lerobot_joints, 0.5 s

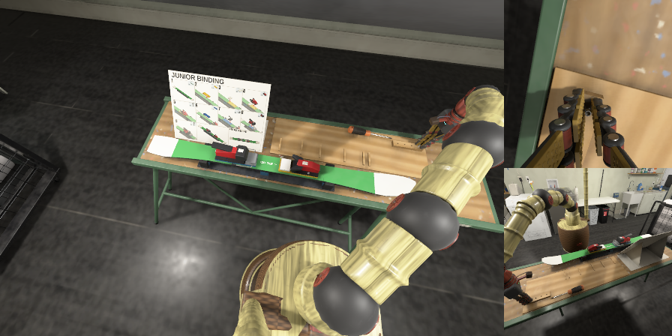R joints 37 62 10 42 1 66 38, 689 -489 44, 0 2 -100, -97 -25 0, 8. Torso joints 254. Base. Camera 44 193 869, 45 7 -89, 14 -99 0
{"j1.pos": 36.9, "j2.pos": 62.1, "j3.pos": 10.3, "j4.pos": 42.1, "j5.pos": 0.8, "j6.pos": 65.8, "j7.pos": 38.4, "grip.pos": 6, "t1.pos": 254.0, "forward.pos": 0.0, "left.pos": 0.0, "turn_left.pos": 0.0}

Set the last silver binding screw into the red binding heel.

{"j1.pos": 36.8, "j2.pos": 60.2, "j3.pos": 10.3, "j4.pos": 43.2, "j5.pos": 0.8, "j6.pos": 66.3, "j7.pos": 37.9, "grip.pos": 0, "t1.pos": 254.1, "forward.pos": -0.2, "left.pos": 0.2, "turn_left.pos": 0.0}
